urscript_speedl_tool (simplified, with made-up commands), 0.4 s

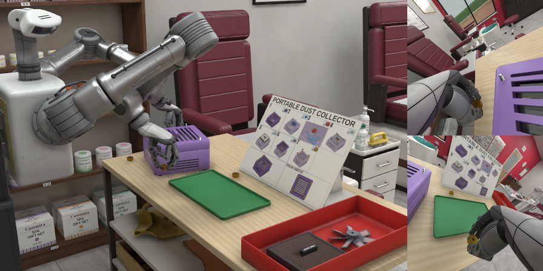R -134 562 1445, 0 100 0, 99 0 -16, 18, tips 16 34 134, 26 67 135, 7 68 136, -11 45 62. L -130 599 1894, 0 100 -1, -59 0 -81, 17, tips 16 -34 134, 26 -67 135, 6 -68 135, -11 -44 62. Base. Camera 669, 0 31 95, 100 1 0

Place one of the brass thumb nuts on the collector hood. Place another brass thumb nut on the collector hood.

right: speedl(in_tool([0.064, -0.013, -0.136, 0.00, 0.00, -0.73]), a=5)
right: rq_move(248)
right: set_thumb([-0.002, -0.007, 0.005])
right: set_index([0.000, 0.000, 0.000])
right: set_middle([-0.002, 0.001, 0.000])
right: set_ring([0.000, 0.005, -0.003])
left: speedl(in_tool([0.014, 0.005, -0.089, 0.01, 0.00, -0.70]), a=5)
left: rq_move(248)
left: set_thumb([0.000, 0.000, 0.000])
left: set_index([0.000, 0.000, 0.000])
left: set_middle([0.000, 0.000, 0.000])
left: set_ring([-0.003, -0.007, -0.006])
set_base([0.000, 0.000, 0.000])
